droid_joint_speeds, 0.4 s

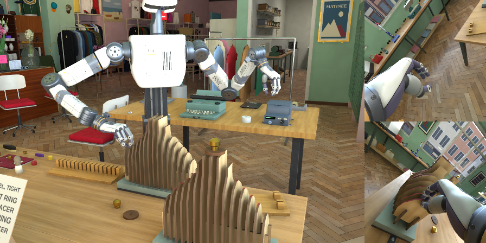R joints 12 66 -44 109 126 -18 -77, 457 -201 178, 28 40 -87, 48 73 49, 3, tips 15 42 124, 22 60 125, 4 59 125, -10 40 66, -21 39 59. L joints -25 37 66 132 53 -100 11, 284 546 347, 0 0 -100, -88 -47 0, 23, tips 15 -28 124, 23 -66 126, 6 -66 125, -10 -40 66, -22 -39 60. Torso joints 814. Base. Camera 1807 -250 637, -94 20 -26, 21 98 -1

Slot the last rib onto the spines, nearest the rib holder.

[-0.08, -0.07, 0.06, -0.07, 0.03, -0.03, -0.11, 1.00, 0.000, -0.008, 0.004, 0.002, 0.003, 0.001, 0.000, 0.000, 0.000, 0.000, 0.000, 0.000, 0.000, 0.000, 0.000, 0.00, 0.00, 0.00, 0.00, 0.00, 0.00, 0.00, 0.76, 0.000, 0.000, 0.000, 0.000, 0.000, 0.000, 0.000, 0.000, 0.000, 0.000, 0.000, 0.000, 0.000, 0.000, 0.000, 0.000, 0.000, 0.000, 0.000]
